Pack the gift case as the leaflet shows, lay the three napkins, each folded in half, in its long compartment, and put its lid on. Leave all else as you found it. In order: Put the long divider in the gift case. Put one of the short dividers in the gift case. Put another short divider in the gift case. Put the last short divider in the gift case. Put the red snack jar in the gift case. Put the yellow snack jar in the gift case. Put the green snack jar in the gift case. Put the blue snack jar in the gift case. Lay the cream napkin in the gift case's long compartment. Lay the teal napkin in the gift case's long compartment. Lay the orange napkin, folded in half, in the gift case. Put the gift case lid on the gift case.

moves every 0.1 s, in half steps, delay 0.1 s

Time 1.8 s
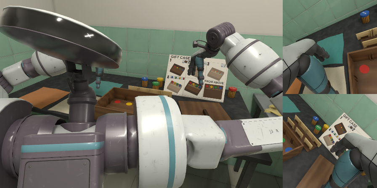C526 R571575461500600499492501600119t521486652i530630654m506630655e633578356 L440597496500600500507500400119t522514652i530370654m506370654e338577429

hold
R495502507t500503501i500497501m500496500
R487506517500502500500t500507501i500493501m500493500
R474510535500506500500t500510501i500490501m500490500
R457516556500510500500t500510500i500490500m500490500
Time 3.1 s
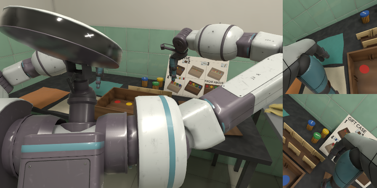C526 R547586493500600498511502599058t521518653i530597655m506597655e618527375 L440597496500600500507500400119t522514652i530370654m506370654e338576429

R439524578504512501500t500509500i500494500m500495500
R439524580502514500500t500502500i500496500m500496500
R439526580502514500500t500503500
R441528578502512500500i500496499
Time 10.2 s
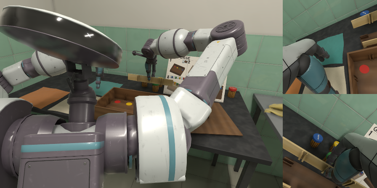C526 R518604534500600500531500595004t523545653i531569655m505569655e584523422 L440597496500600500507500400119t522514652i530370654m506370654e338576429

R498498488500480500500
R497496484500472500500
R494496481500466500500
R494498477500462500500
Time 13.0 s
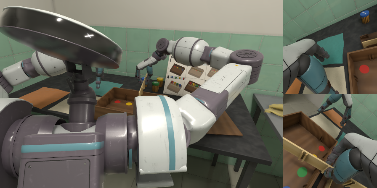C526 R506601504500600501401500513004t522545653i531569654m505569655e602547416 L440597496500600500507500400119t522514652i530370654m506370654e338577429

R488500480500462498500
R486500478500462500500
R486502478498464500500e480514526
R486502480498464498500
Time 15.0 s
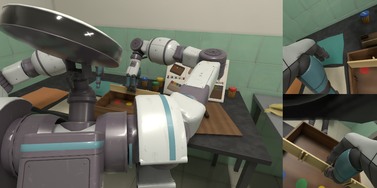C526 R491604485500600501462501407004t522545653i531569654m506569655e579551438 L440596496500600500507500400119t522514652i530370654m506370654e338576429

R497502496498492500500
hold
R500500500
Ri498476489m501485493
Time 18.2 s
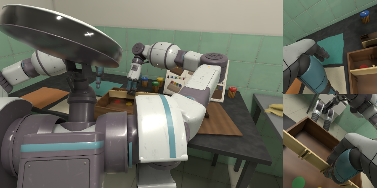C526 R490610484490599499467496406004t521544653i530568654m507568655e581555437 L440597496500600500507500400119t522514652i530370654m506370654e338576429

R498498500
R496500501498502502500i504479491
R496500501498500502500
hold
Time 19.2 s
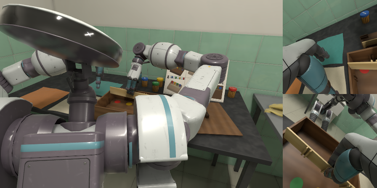C526 R490609484487599498466494406004t522544653i525569654m506567654e581556437 L440597496500600500507500400119t522514652i530370654m506370654e338576429

R504506499504496501500
R504504499502494500500
R502506500502492500500
R500508500502490500500
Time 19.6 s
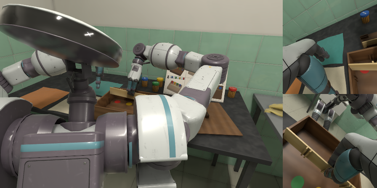C526 R491610484487599500469496405004t522544653i525569654m507567654e582556437 L440597496500600500507500400119t522514652i530370654m506370654e338576429

R500508500502490500500
R500508500502490500500
R500508498504490499500e497510505
R500508498504490499500t502536484e497510505
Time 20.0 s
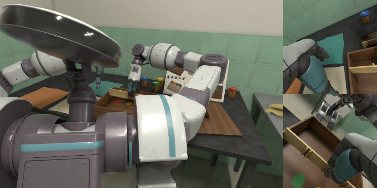C526 R491612484487599501476497403004t522544653i525569654m507567654e581556437 L440597496500600500507500400119t522514652i530370654m506370654e338576429

R500506500502492500500e496502503
Re494496503
R500500498500498500500
hold
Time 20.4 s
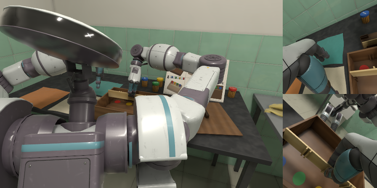C526 R491613484487599502481499402004t522544653i525569654m507567654e580557438 L440596496500600500507500400119t522514652i530370654m506370654e338576429

hold
hold
R500500500t501536484i504476490m499489495
R500500500500502500500
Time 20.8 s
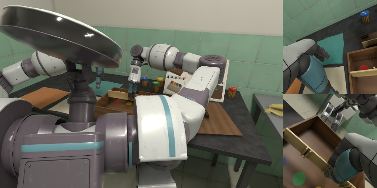C526 R491613484487599501481499402004t522544653i525569654m507567654e580557438 L440597496500600500507500400119t522514652i530370654m506370654e338576429

R500502500
R500504500500502500500
R500506500
R500506500
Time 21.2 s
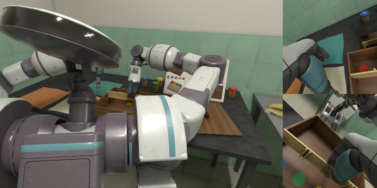C526 R491614484487599502480499402004t521544653i526569655m505568654e580558438 L440597496500600500507500400119t522514652i530370654m506370654e338576429

R500508500
R500508500
R500508500
R500510500
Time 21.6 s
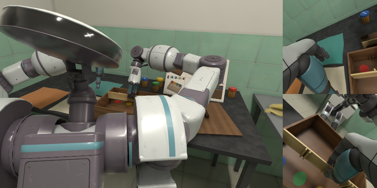C526 R491615484487599502480499402004t521544653i527569655m505568654e580558438 L440597496500600500507500400119t522514652i530370654m506370654e338576429

R500514500
R500518500
R500520500
R500524500
Rt505536484m502488494
R500524502
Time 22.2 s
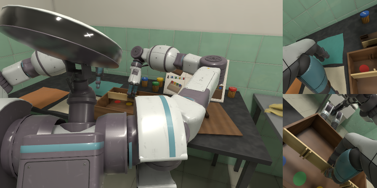C526 R491616484487599502480500402004t521544653i527569654m505568654e581558438 L440596495500600500507500400119t522514652i530370654m506370654e338576429

hold
hold
hold
R500516500
R500512500
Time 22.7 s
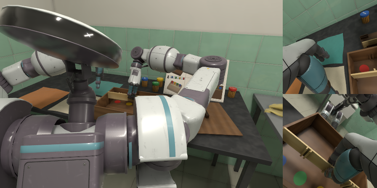C526 R491616484486599502480500402004t521544653i527568654m506568654e581559438 L440596495500600500507500400119t522514652i530370654m506370654e338576429

R500506500
R500500500
R500496500500502498500
R500494500500504500500
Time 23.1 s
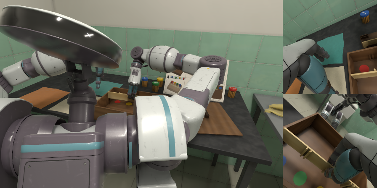C526 R491616484487599502480499402004t521544653i527569655m506568654e581558438 L440597496500600500507500400119t522514652i530370654m506370654e338576429

R500494500500506500500
R500496500500506500500
R500498500
hold
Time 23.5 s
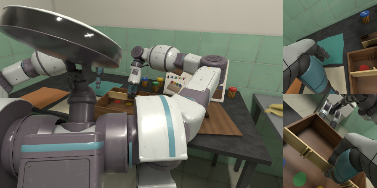C526 R491615484487599502477499403004t521544653i527569655m506568654e581558437 L440596496500600500507500400119t522514652i530370654m506370654e338576429

hold
R500500500498500502500
R500502500496500503500
R502504500494500503500
R500508500
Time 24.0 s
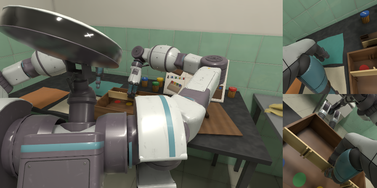C526 R491615484486599501476498403004t521544653i527569655m506568654e581558437 L440597496500600500507500400119t522514652i530370654m506370654e338576429

R500508500
R500508500
R500508500
R500508500
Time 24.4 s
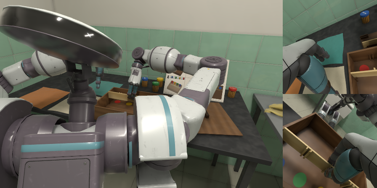C526 R491617484485599500476496403004t521544653i527569655m506568654e581559438 L440597496500600500507500400119t522514652i530370654m506370654e338576429

R500508500
R500508500
R500508500
hold
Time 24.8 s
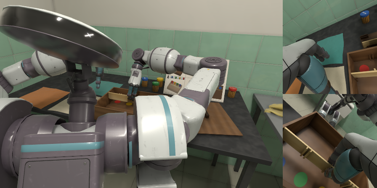C526 R491618484485599500476496403004t521544653i527569655m506568654e581560438 L440597496500600500507500400119t522514652i530370654m506370654e338576429

R500502500
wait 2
R500504500
R500508500
R500514500
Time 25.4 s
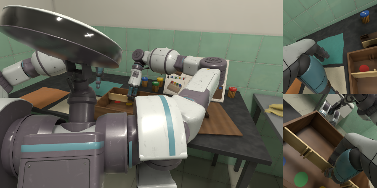C526 R491619484485599500476496403004t521544653i527569655m506568654e581560438 L440597496500600500507500400119t522514652i530370654m506370654e338576429

R500516500
R500518500
R500518500
R500518500
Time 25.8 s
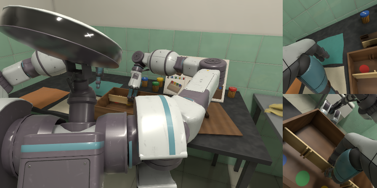C526 R491622484486599500476496403004t521544653i527569655m506568654e581561438 L440597496500600500507500400119t522514652i530370654m506370654e338576429

R500518500e500514502
R500516500
R500512500
R500510500
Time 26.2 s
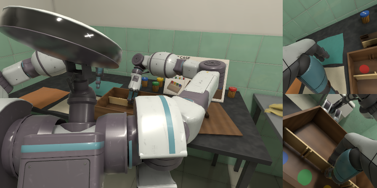C526 R491626484485599500476496403004t521544653i527569655m506568654e581564438 L440597496500600500507500400119t522514652i530370654m506370654e338577429

R500510500
R500510500
R500510500
R500512500
hold
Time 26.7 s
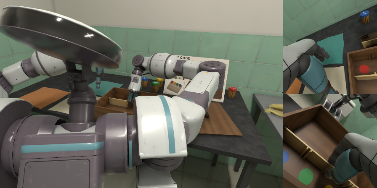C526 R491628484485599500476496403004t521544653i527569655m506568654e581564438 L440596496500600500507500400119t522514652i530370654m506370654e338577429

R500512500
hold
hold
R500510500
R500508500
R500504500
R500500500
R500498500
R500496500
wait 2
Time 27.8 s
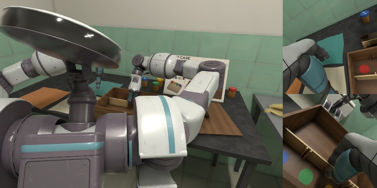C526 R491627484485599500476496403004t521544653i527569655m506568654e581564438 L440597496500600500507500400119t522514652i530370654m506370654e338577429

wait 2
R500504500
R500508500
R500510500
R500512500
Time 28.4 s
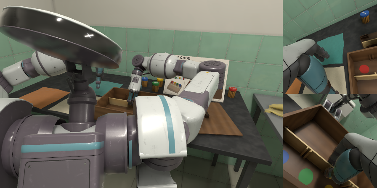C526 R491628484485599500476496403004t521544653i527569655m506568654e581564438 L440597496500600500507500400119t522514652i530370654m506370654e338577429

R500518500
R500522500
R500526500
R500528500
